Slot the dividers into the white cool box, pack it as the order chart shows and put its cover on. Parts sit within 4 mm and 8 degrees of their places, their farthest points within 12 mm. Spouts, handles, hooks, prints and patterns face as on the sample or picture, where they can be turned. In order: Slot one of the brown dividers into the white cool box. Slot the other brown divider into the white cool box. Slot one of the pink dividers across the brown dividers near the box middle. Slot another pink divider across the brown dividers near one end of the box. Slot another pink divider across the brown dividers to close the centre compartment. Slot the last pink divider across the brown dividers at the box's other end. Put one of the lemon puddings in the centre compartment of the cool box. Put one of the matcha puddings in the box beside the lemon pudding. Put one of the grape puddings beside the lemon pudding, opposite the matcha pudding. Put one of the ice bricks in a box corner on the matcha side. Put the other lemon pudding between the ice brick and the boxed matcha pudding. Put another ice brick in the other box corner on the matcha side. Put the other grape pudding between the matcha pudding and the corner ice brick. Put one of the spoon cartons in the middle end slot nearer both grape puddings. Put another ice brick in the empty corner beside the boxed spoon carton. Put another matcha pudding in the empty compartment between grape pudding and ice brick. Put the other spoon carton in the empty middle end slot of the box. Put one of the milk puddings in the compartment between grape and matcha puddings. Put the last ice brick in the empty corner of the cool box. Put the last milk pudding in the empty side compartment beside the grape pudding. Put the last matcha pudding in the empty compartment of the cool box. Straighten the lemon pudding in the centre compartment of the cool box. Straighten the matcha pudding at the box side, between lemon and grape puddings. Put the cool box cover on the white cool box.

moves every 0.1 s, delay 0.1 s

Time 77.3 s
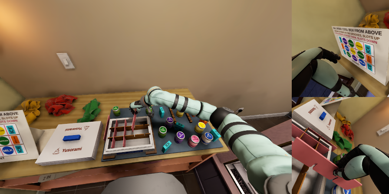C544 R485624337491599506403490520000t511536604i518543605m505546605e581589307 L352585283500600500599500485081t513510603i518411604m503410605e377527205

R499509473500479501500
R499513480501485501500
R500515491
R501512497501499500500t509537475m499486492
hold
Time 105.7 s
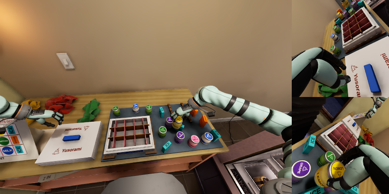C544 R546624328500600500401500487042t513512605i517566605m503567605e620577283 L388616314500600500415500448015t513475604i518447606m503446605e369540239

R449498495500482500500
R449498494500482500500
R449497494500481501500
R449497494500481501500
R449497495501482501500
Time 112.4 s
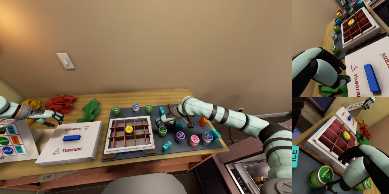C544 R529634323500600500400500506057t512504604i518574605m504574605e614585286 L388616314500600500415500448015t513475604i518447606m503446605e370540239

R500509499500501500500
R500514499
R500518499
R500517499
R500513499
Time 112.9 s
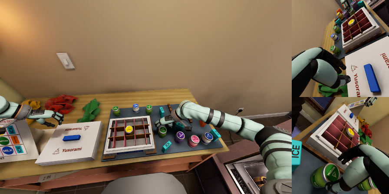C544 R528641323500600500400500507057t512504604i518574605m504574605e613589285 L388616314500600500415500448015t513475604i518447606m503446605e370540239

R501509499
R501506499
hold
R501500499
hold
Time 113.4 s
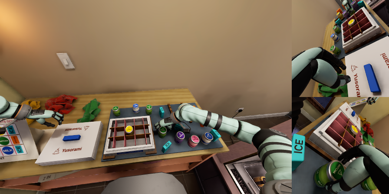C544 R528645323500600500400500507057t512504604i518574605m504574605e612592284 L388616314500600500415500448015t513475604i518447606m503446605e370540239

hold
Rt500504500i500497500m500497500
Rt500506500i500495500m500495500
Ri500495500m500495500
Rt500505500i500495500m500495500
Rt500505500i500495500m500495500
Rt500499500i500495500m500495500
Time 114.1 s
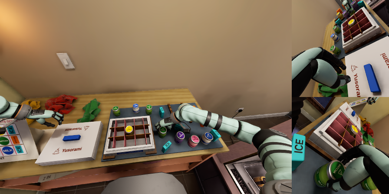C544 R528646323500600500400500507047t512510604i518569605m504569605e612592284 L388616314500600500415500448015t513475604i518447606m503446605e370540239

Rt500503500i500498500m500499500
Rt501512499i499493499m500497499
Rt502522497i499489499m500495499
Rt502523496i499487498m500493498
R500497499t501523495i500485497m500492498
R500492499m500491498
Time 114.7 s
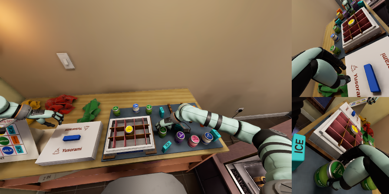C544 R528645323500600500400500507042t513512604i518567605m503567605e612592284 L388616314500600500415500448015t513475604i518447606m503446605e369540239

R500484499
R498474500
R493465501500499500500
R483462503500497500500
R471465507500494500500
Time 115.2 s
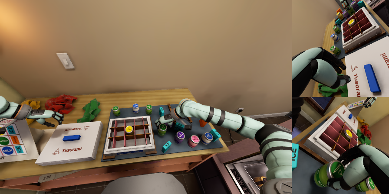C544 R527635324500600500400500507042t512512604i518566605m503566605e613587287 L388616314500600500415500448015t513475604i518447606m503446605e369540239

R460475510500492500500
R454485512500491500500
R452492512500491500500
R452496511500491500500
R452498511500491501500
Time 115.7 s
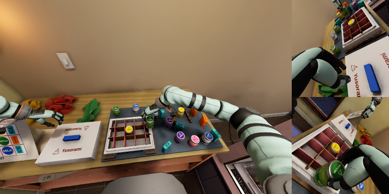C544 R505624329501600500400501492042t512512604i518566605m503566605e594584303 L388616314500600500415500448015t513475604i518447606m503446605e370540239

R453498511501491501500
R456498511501492501500
R461498509501493501500
R473500506501495500500
R485502503501497500500
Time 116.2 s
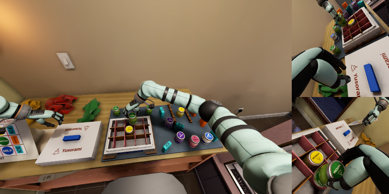C544 R480624335500600499403500476042t512512604i518566605m503566605e567583311 L388616314500600500415500448015t513475604i518447606m503446605e370540239

R495501501
hold
R502498499
hold
R501499499500500501500
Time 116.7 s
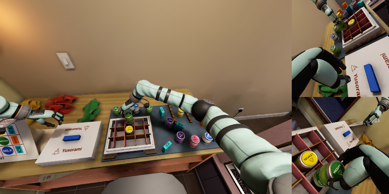C544 R475625337501600500404501473042t512512604i518566605m503566605e562583312 L388616314500600500415500448015t513475604i518447606m503446605e370540239

R501501499
R502504499501500501500
R503507498
R502509498
R501512499
